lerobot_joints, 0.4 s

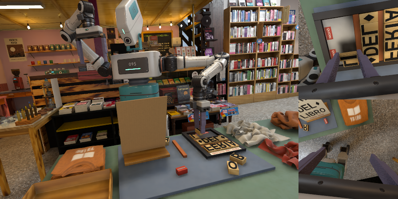R joints 155 34 -114 99 -37 99 -122, 338 -156 483, 0 0 -100, 0 -100 0, 128. L joints 80 91 -104 127 75 -72 152, 295 390 73, 0 0 -100, 92 39 0, 50. Torso joints 394. Base. Camera 1127 297 423, -96 -20 -20, -19 98 -8
{"right_j1.pos": 154.6, "right_j2.pos": 33.8, "right_j3.pos": -114.1, "right_j4.pos": 98.9, "right_j5.pos": -37.2, "right_j6.pos": 99.5, "right_j7.pos": -122.1, "right_grip.pos": 100, "left_j1.pos": 80.3, "left_j2.pos": 91.2, "left_j3.pos": -103.6, "left_j4.pos": 127.4, "left_j5.pos": 75.4, "left_j6.pos": -71.6, "left_j7.pos": 151.6, "left_grip.pos": 39, "t1.pos": 393.8, "forward.pos": 0.0, "left.pos": 0.0, "turn_left.pos": 0.0}

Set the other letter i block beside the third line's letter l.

{"right_j1.pos": 154.6, "right_j2.pos": 33.8, "right_j3.pos": -114.1, "right_j4.pos": 98.9, "right_j5.pos": -37.2, "right_j6.pos": 99.5, "right_j7.pos": -122.1, "right_grip.pos": 100, "left_j1.pos": 80.3, "left_j2.pos": 91.0, "left_j3.pos": -103.6, "left_j4.pos": 127.1, "left_j5.pos": 75.5, "left_j6.pos": -71.5, "left_j7.pos": 151.4, "left_grip.pos": 35, "t1.pos": 393.8, "forward.pos": 0.1, "left.pos": 0.0, "turn_left.pos": 0.0}
